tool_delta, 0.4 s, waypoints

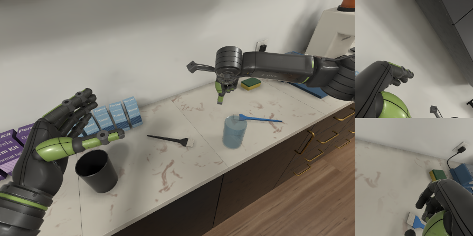R 137 393 537, 3 100 2, 26 -3 96, 22, tips 17 21 106, 17 73 107, 6 43 74, -10 40 66, -21 39 60. L -144 178 220, 77 -6 64, 64 14 -76, 96, tips 15 12 123, 21 -106 124, 4 -106 125, -13 -107 122, -28 -104 102. Camera 559, -5 67 74, 100 7 0

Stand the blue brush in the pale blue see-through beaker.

R413557512499484498499t500500499i500500500m500500500r500501499l500501499 L501500500500500500500
